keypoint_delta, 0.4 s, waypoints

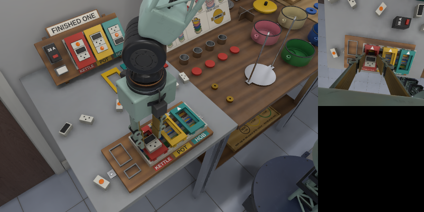R -24 669 404, 0 100 0, 80 0 60, 48. Base. Camera 747, 1 79 61, 100 -1 0

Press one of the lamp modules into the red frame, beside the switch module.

R500494500492500495508500505 B500500500
